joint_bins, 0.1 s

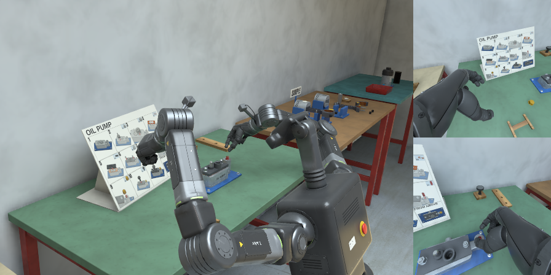R joints 136 56 -82 116 74 -90 108, 571 -208 125, 32 40 -86, 78 -63 0, 13, tips 15 27 124, 15 67 126, 6 43 74, -10 40 66, -21 39 60. L joints 3 109 69 97 115 -88 52, 458 331 260, 8 -49 -87, -99 -17 1, 70, tips 15 -4 125, 24 -89 126, 6 -89 126, -10 -40 66, -22 -39 60. Torso joints 81. Base. Camera -257 1145 714, 54 -78 -33, -81 -58 5

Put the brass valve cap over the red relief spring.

127 124 130 129 132 132 122 55 128 128 128 128 128 128 128 128 128 128 128 128 128 128 128 128 128 128 128 128 128 128 187 128 128 128 128 128 128 128 128 128 128 128 128 128 128 128 128 128 128 128
